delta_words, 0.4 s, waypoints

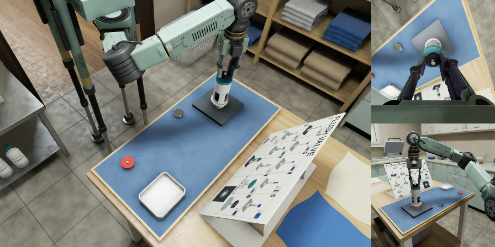R 168 605 688, 0 100 0, 97 0 24, 31. Base. Camera 804, 4 80 60, 100 -5 0

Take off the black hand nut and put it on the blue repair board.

R right 1 up 1 ccw 53 close 30 B500500500
